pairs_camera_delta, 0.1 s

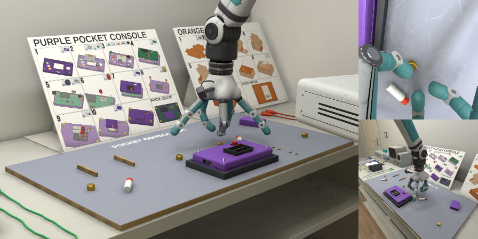R 97 33 1405, -2 97 24, -10 -24 96, 29, tips 0 -24 133, 113 -37 129, 13 18 133, -13 17 133, -112 -36 129. Base. Camera 424, 2 -97 -25

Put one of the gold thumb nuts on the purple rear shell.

position x=+3 y=+6 z=-6 rotation rx=-0.2 ry=+6.3 rz=+1.5 grip=-3 thumb thumb_x=+0 thumb_y=+2 thumb_z=-1 index index_x=+0 index_y=+0 index_z=+0 middle middle_x=-1 middle_y=-1 middle_z=-1 ring ring_x=+0 ring_y=+0 ring_z=-1 little little_x=+0 little_y=+0 little_z=+0 | base forward=+0 left=+0 turn_left=+0.0
